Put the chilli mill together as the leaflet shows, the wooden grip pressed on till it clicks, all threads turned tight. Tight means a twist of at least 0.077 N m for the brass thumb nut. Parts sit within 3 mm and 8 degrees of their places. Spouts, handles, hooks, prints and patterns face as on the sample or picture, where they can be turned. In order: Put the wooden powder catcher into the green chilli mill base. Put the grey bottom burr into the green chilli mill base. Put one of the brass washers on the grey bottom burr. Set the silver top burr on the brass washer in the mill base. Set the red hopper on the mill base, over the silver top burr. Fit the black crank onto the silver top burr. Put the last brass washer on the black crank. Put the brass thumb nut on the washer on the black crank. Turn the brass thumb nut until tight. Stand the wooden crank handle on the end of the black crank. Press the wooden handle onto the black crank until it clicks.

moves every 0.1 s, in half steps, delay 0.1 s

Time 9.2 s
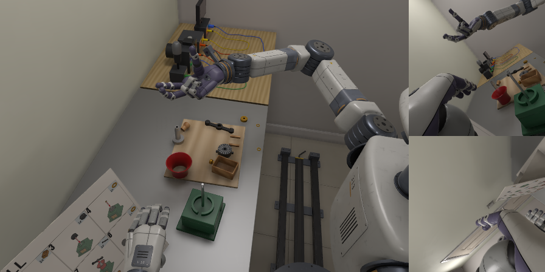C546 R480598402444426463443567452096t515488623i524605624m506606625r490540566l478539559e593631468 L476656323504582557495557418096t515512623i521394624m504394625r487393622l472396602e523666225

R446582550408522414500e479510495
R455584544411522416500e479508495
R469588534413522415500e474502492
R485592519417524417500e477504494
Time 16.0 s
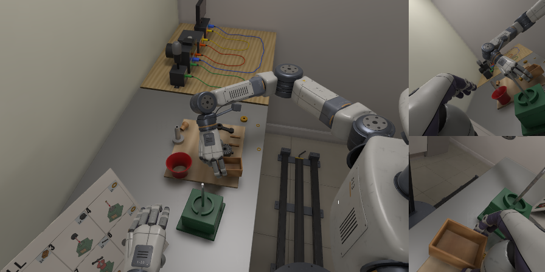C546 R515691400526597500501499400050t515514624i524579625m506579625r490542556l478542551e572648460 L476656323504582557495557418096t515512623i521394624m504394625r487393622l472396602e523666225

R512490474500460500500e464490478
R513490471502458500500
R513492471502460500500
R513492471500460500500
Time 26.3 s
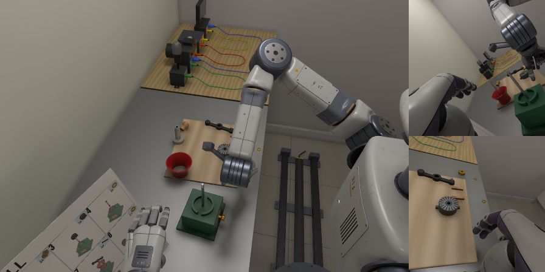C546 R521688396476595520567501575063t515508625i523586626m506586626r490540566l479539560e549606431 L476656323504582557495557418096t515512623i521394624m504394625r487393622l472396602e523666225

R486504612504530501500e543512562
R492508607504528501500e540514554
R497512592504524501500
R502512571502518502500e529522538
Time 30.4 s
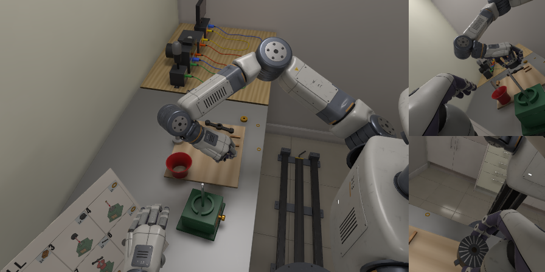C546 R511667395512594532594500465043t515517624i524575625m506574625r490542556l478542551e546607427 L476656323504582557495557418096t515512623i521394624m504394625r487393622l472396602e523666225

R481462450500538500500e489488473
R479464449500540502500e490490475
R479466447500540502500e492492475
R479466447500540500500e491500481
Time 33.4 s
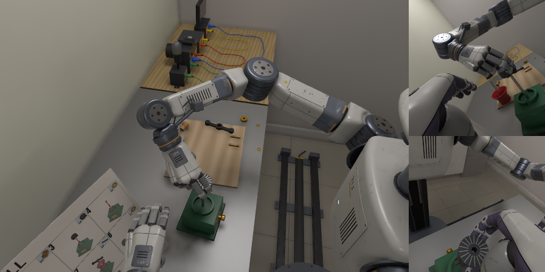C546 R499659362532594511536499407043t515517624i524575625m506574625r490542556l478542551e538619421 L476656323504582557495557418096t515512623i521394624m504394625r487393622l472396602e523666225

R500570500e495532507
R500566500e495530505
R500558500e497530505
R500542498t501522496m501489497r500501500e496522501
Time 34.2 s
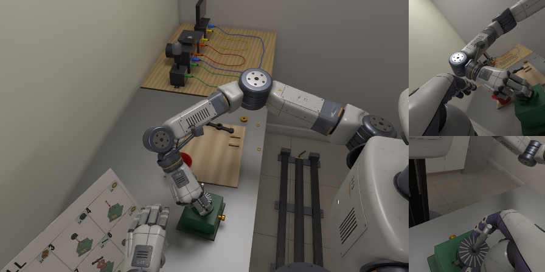C546 R499681361532594511536499407043t514516624i524575625m507574625r490543556l478542551e537630423 L476656323504582557495557418096t515512623i521394624m504394625r487393622l472396602e523666225

R500506500
hold
Rt503524495
hold
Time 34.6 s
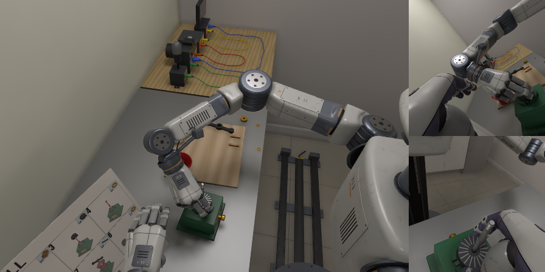C546 R499682361532594511536499407043t514516624i524575625m507574625r490543556l478542551e537630423 L476656323504582557495557418096t515512623i521394624m504394625r487393622l472396602e523666225

R500504500t502518497i499492499m499492498
Rt500506500i500497500m500497500
Rt500499500i500501500m500501500
Rt500497500i500503500m500504501
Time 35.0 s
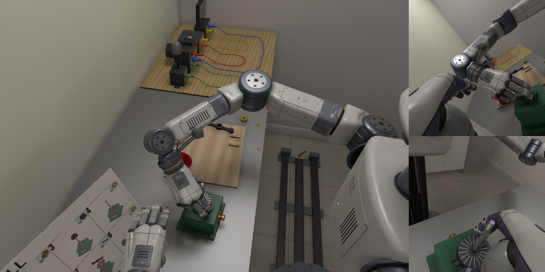C546 R499682362532594511536499407044t514515625i524575625m507573625r490543556l478542551e537630423 L476656323504582557495557418096t515512623i521394624m504394625r487393622l472396602e523666225

R498500498t500496500i500505500m500506501
R485492494t500490500i500512500m500516501r500498503l500499504
R474484488t501493500i500510500m499518501r500497504l500499503
R467478485t501496500m499510500r500498506l501498505
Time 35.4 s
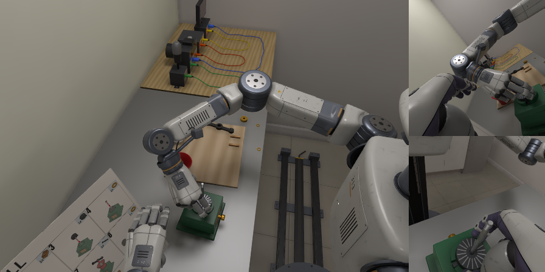C546 R497681361532594511536499407062t514507625i524584626m507584625r490542558l478541553e536630420 L476656323504582557495557418096t515512623i521394624m504394625r487393622l472396602e523666225

R469478487t501500500m499501500l500499502
R481486493m500497500l500500502
Rr500500502l500500502
Rr500500502
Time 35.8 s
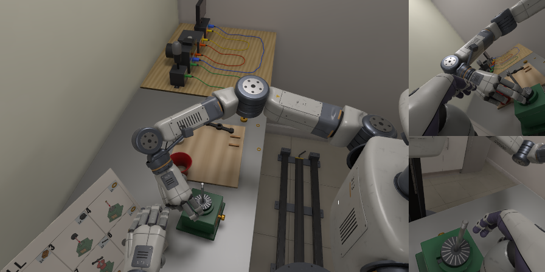C546 R492677359532594511536499407067t515506625i524587625m506589625r490540563l478540556e534630415 L476656323504582557495557418096t515512623i521394624m504394625r487393622l472396602e523666225

R500500500r500500502
Rr500500502l501500502
Rm500499500
Rt500496500i498506500m499487496
Rt500490500i495512500m499466480
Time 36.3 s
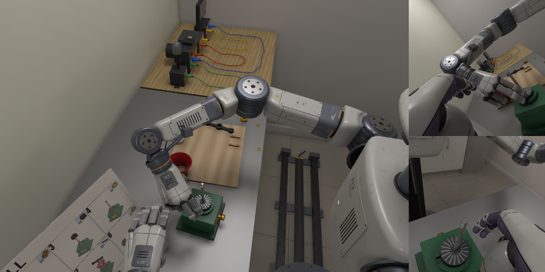C546 R492677359532594512536499407067t515506625i524587625m506588625r490540566l479540559e533630415 L476656323504582557495557418096t515512623i521394624m504394625r487393622l472396602e523666225

Rt500485499i494515499m499461462
Rt500486498i493512498m500472460
Ri496506498m500491473l500499501
Rm501497489
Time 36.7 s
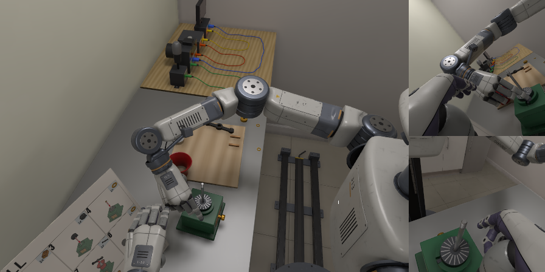C546 R492677359532594512536499407070t515490624i516605624m505544584r490540566l479540559e533630415 L476656323504582557495557418096t515512623i521394624m504394625r487393622l472396602e523666225

Rm501499494
Rm501499496
hold
hold
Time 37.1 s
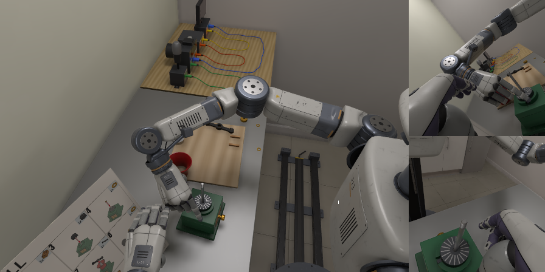C546 R492677359532594511536499407071t515488623i516603625m506543575r490540566l479539560e533630415 L476656323504582557495557418096t515512623i521394624m504394625r487393622l472396602e523666225

hold
hold
R485498521498504502500t500510502i499494501
R473498543499508504500t500516501i499488501e504496511
R471498568497512507500t500515499i500489500e513492530
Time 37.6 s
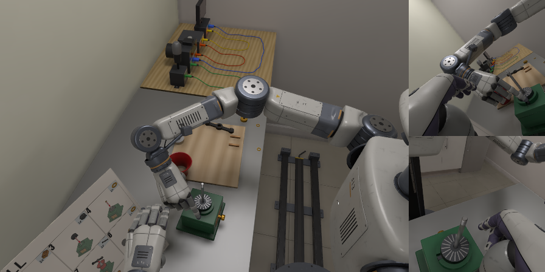C546 R490677361531595510534499406062t515493624i515598626m506543574r490540566l479539560e534630416 L476656323504582557495557418096t515512623i521394624m504394625r487393622l472396602e523666225

R479498583497514507500t500510494i500494498
R496498596497516509500t500510489i500492489
R517498599499516508500t501511484i501489482
R539500599500516510500t501511488i501490485e568488602
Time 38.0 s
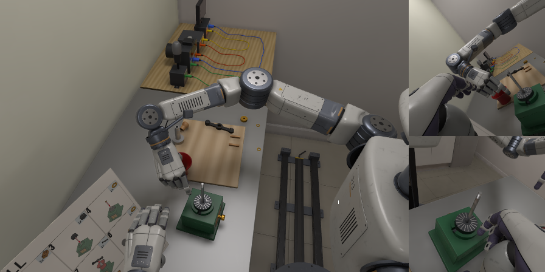C546 R488677381526596505523499403034t516513614i515581616m506543574r490540566l479539560e541629430 L476656323504582557495557418096t515512623i521394624m504394625r487393622l472396602e523666225

R556504594498516511500t501512493i501491492e581490606
R571508585497518509500i501490498e597494605
R576510576499518508500t500504499i500494499e601502594
R581514572499516508500i501495500e605504584
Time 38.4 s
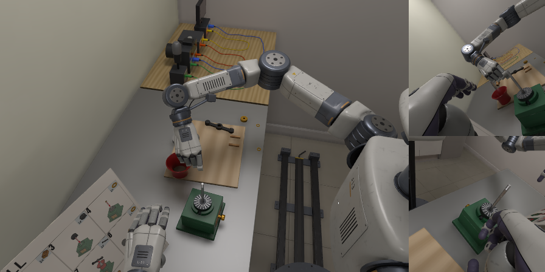C546 R499678397521598502513499401018t517523607i517571608m506543574r490540566l479539560e554628446 L476656323504582557495557418096t515512623i521394624m504394625r487393622l472396602e523666225

R584516567500516510500
R586520563500518510500i500498500
R590522562499518508500t500499500
R591528560499516508500t501504499i501495498m500500498r500500499l500501499
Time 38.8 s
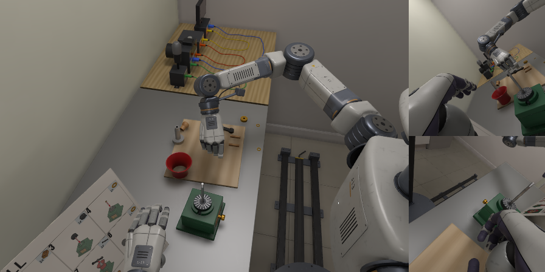C546 R516682410513599500500500400017t517524606i517568608m506543574r490540566l479539560e578630462 L476656323504582557495557418096t515512623i521394624m504394625r487393622l472396602e523666225

R589530556501516508500t500501500i500498500m499500500r499500500
R588534554501518508500t501506498i501495498m500500498r500500498l500500498
R588538552501518508500t500501500i499503501m500500501r500500501l501500501
R588544550502516510500
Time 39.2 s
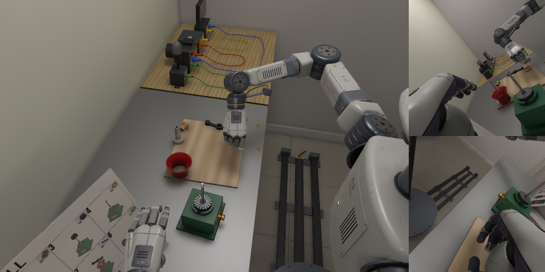C546 R536690423506600499486500401011t517528605i518564606m506543573r490540565l479539559e611637471 L476656323504582557495557418096t515512623i521394624m504394625r487393622l472396602e523666225

R581546547502516510500
R567542539501514508500t500499501
R550534530501510504500
R527520518
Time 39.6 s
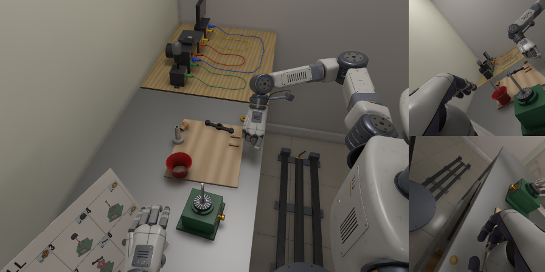C546 R551698431500600499477499403014t517527606i517568608m506543574r490540566l479539560e632641468 L476656323504582557495557418096t515512623i521394624m504394625r487393622l472396602e523666225

R507506505500502500500
hold
hold
R500500500
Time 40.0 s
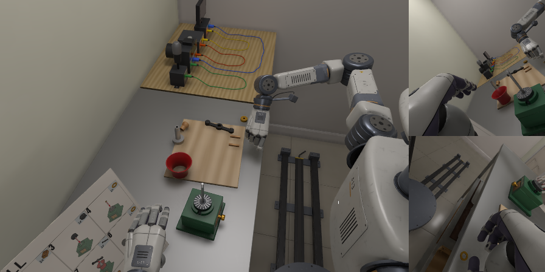C546 R552699432500600499476499403014t517526607i517568608m506543574r490540566l479539560e633642468 L476656323504582557495557418096t515512623i521394624m504394625r487393622l472396602e523666225

R500510502
R500526502
R498534502
R498532502
R500528502
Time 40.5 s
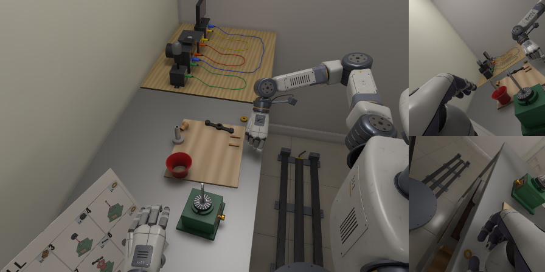C546 R551704432500600499476499403014t517526607i517568608m506543574r490540566l479539560e632642468 L476656323504582557495557418096t515512623i521394624m504394625r487393622l472396602e523666225

R502526502
R500520500
R500510500
hold
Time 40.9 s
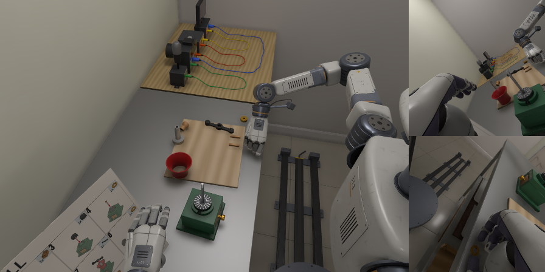C546 R552708433500600499476499403014t517526606i517567607m506543574r490540566l479539560e632642468 L476656323504582557495557418096t515512623i521394624m504394625r487393622l472396602e523666225

Rt500505500i500496501
hold
Ri500496500
Ri500496500
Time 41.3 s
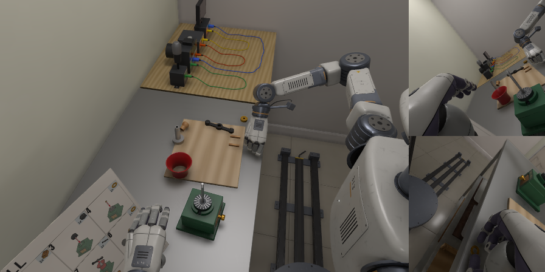C546 R551708432500600499476499403008t517530606i518564607m506543574r490540566l479539560e632642468 L476656323504582557495557418096t515512623i521394624m504394625r487393622l472396602e523666225

Ri500496500
Rt500502501i500496501
Rt500503501i500496501
Rt500503500i500496501
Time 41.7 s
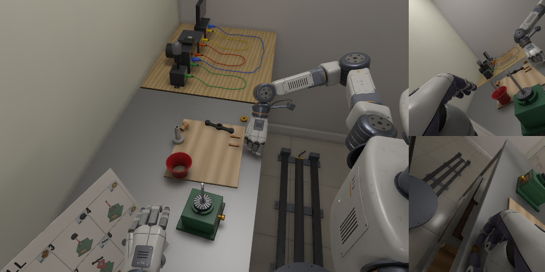C546 R552708432500600499476499403004t517533606i518560607m506543574r490540566l479539560e632642468 L476656323504582557495557418096t515512623i521394624m504394625r487393622l472396602e523666225

Rt500503500i500495501
Rt500499500i500499500
Rt501502498i501498498m500500498r500500498l500500498
Rt501503498i501497498m500500497r500500497
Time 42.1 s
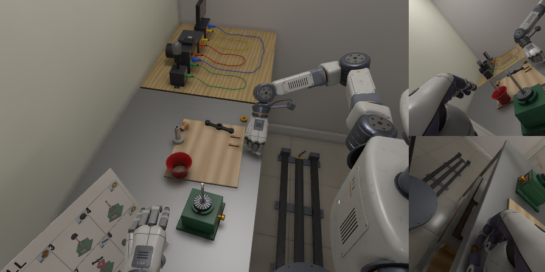C546 R551708432500600499476499403003t517533606i518558607m506543574r490540566l479539560e632642468 L476656323504582557495557418096t515512623i521394624m504394625r487393622l472396602e523666225

Rt501504498m500500497r500500497l500500497
Ri500496499m500500497r500500497
Rm500500497r500500497l501500498
Rm500500497r500500497l501501498
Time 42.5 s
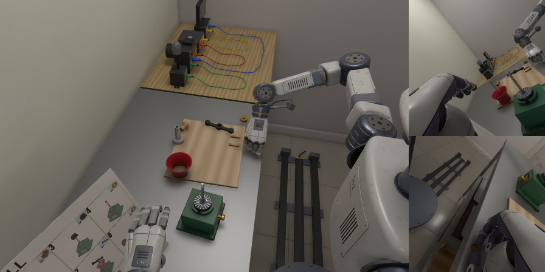C546 R551708432500600499476499403002t518534606i518559607m506543570r490540563l479539557e632642468 L476656323504582557495557418096t515512623i521394624m504394625r487393622l472396602e523666225

hold
Rm500500497r500500497l500500498
R500500502
R500490502m500501498r500501498l500500498
R498480498
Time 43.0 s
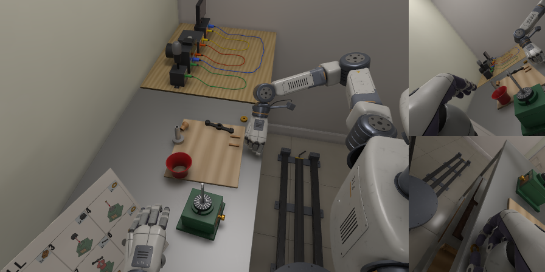C546 R552708433500600499476499403002t518534606i518559608m506543566r490540559l479540554e632642468 L476656323504582557495557418096t515512623i521394624m504394625r487393622l472396602e523666225

R494474491500502500500
R486464478500508500500t500502499r500501500l500501500
R473450460500514500500i501497499m500500501
R462436444500518500500m500500502r500500501l500500501
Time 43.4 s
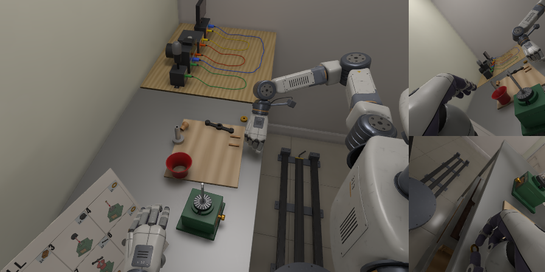C546 R550703431500600499474499404003t518534606i518558608m506544565r490541558l479540553e632641468 L476656323504582557495557418096t515512623i521394624m504394625r487393622l472396602e523666225

R454428431500520500500t500501499r500500502
R447426426500522500500l501499501
R444428422500524500500e432474507 Le500500500
R442432423500524500500e421464503
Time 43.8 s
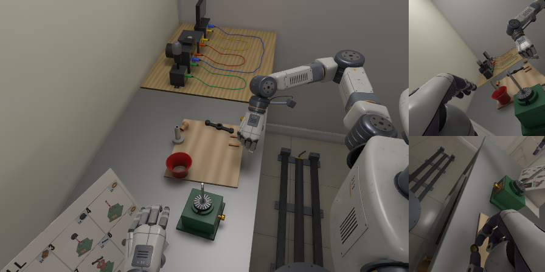C546 R541689418500600500461500408003t518533606i519558608m506544567r490541560l479540554e624640470 L476656323504582557495557418096t515512623i521394624m504394625r487393622l472396602e523666225

R442434423500524500500
R440440421500524500500
R440442419498524500500
R438446419498524500500e405448478
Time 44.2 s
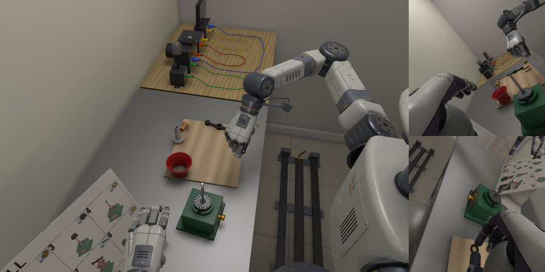C546 R529675401500600500446500416003t518533606i519558608m506544567r490541560l479540554e606632470 L476656323504582557495557418096t515512623i521394624m504394625r487393622l472396602e523666225

R435448418498524500500e403440468
R433452416500524500500e402436458
R433458414500522500500e402442450
R430466412500522500500i500497498e403444439
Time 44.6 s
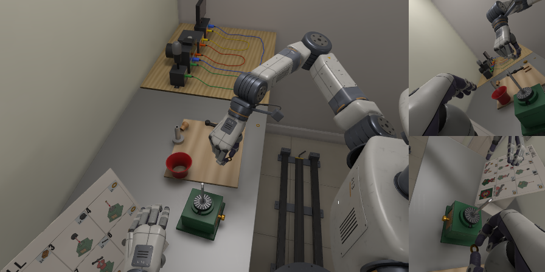C546 R516664385500600500433500426003t518533606i519558608m506544567r490541560l479540554e586620464 L476656323504582557495557418096t515512623i521394624m504394625r487393622l472396602e523666225

R430476412498524500500t499503499i500496497e409448432
R438490423498522500500t500503499i501495497m500500499r499500499l500501500
R454504441500516502500t500504499r499501498l500501499
R474510466500508502500i501495498m500500498
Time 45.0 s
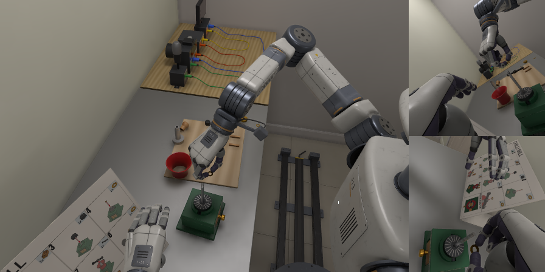C546 R501659365501600499421501439003t517533607i519558607m506544567r490541560l479540554e565609448 L476656323504582557495557418096t515512623i521394624m504394625r487393622l472396602e523666225

R490506488r500501498l500500499
Rl500500499
R500500502
hold
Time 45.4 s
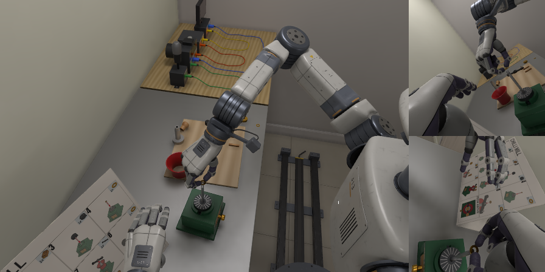C546 R498660363500600500420500441003t517533607i519557607m506544565r490542558l478541553e563608447 L476656323504582557495557418096t515512623i521394624m504394625r487393622l472396602e523666225

hold
R500502500
R498504500500502502500
R498506500
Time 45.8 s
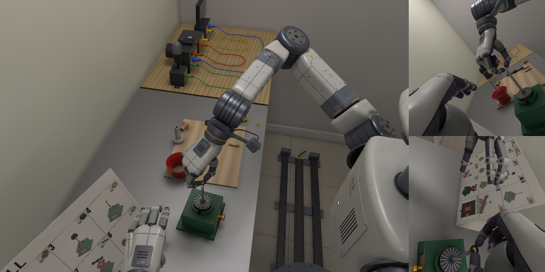C546 R498661362500600500420500441003t517533607i519557607m506544565r490542558l478541552e563609447 L476656323504582557495557418096t515512623i521394624m504394625r487393622l472396602e523666225

R500510498
R500512500
R500510500
R500508500
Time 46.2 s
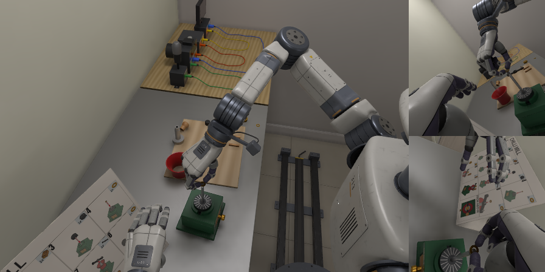C546 R498662362499600500419499441003t517533608i519557607m506544565r490542558l478541552e563609447 L476656323504582557495557418096t515512623i521394624m504394625r487393622l472396602e523666225

hold
hold
hold
R502512500500498498500t501505497i500497499
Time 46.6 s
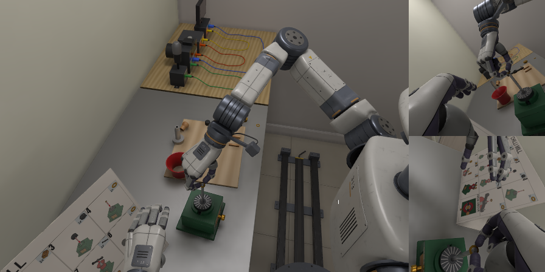C546 R498663363499600500419499441003t517533608i519557607m506544565r490542558l478541552e562609447 L476656323504582557495557418096t515512623i521394624m504394625r487393622l472396602e523666225

R502524500497500494500
R500532500490500489500
R498532500482500487500
R498536502477500484500e501540518
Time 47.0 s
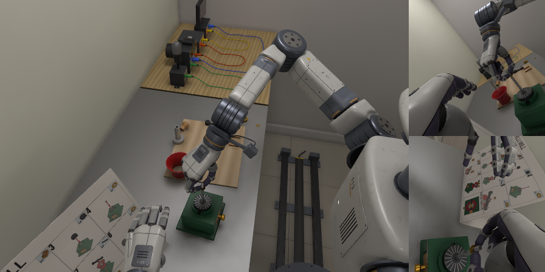C546 R498667362503600497419501441003t517533607i518558608m506544565r490542558l478541552e562612448 L476656323504582557495557418096t515512623i521394624m504394625r487393622l472396602e523666225

R498538502475500484500
R498536502482500487500
R500534500486500490500
R500536500
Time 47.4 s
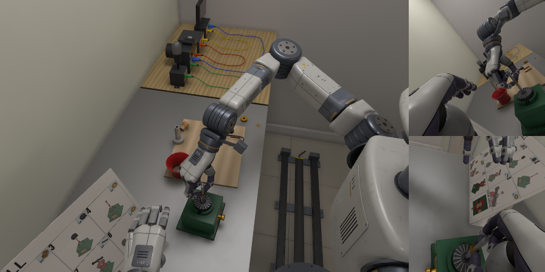C546 R498675362515597480420500441003t517533607i518558608m506544565r490542558l478541552e561623451 L476656323504582557495557418096t515512623i521394624m504394625r487393622l472396602e523666225

R500540500
R500536500
R500526498
R500514500
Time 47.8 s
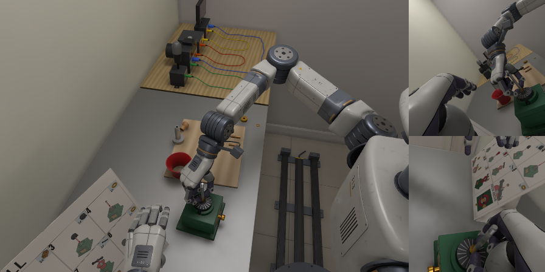C546 R498682362516596478419500441003t517533607i518558608m506544565r490542558l478541552e561626452 L476656323504582557495557418096t515512623i521394624m504394625r487393622l472396602e523666225

hold
hold
hold
Rt500502499i500498499
R500498498t501500500i500499500
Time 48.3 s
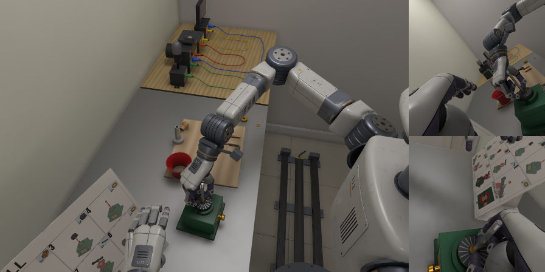C546 R498684362516596478419500441003t517533607i518558608m506544565r490542558l478541552e561627452 L476656323504582557495557418096t515512623i521394624m504394625r487393622l472396602e523666225

Rt500498500i500502500
R498496502t500495501i499505500
R492484512t500492500i499510500m500500502r500500502l500500502
R484472523t500495499m500499505r500500503l500500503e509490505
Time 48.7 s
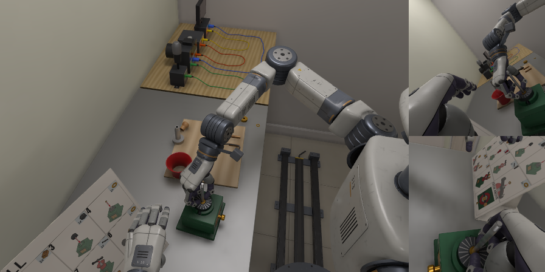C546 R498683362516596478420500441006t517531607i518560608m506544565r490542558l478541552e561627452 L476656323504582557495557418096t515512623i521394624m504394625r487393622l472396602e523666225

R479466530m500500506r500498506l500500503e511488506
R480468528m500500506l500500503
R487480518i500500499m500500504r500500502l501498503
R495492507r500500502l501498503
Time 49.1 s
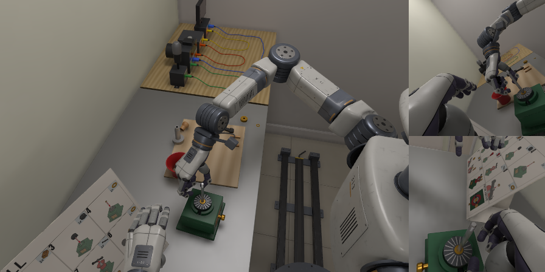C546 R495677367516596478419500441015t517526606i517568608m506544571r490541563l478541556e562625453 L476656323504582557495557418096t515512623i521394624m504394625r487393622l472396602e523666225

Rm500500501r500500502l501499503
Rm500500501
hold
Rt500500501i500501502m500500501
Rt501494509i500509511m499501512
Rt500481517i501523517m498509532
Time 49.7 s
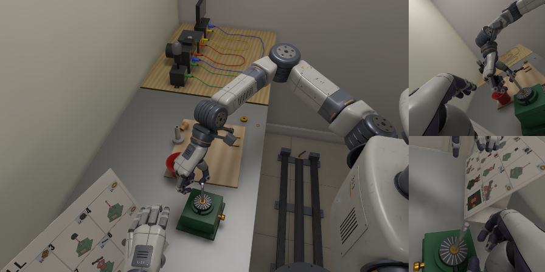C546 R494676368516596478419500441015t517526606i517568608m506543574r490541566l479539560e563625453 L476656323504582557495557418096t515512623i521394624m504394625r487393622l472396602e523666225

Rt499470515i503532513m499538546
Rt500470507i506526505m501559536r500499501
Rt499482501i506514500m502546517
Rt498492499m502527502
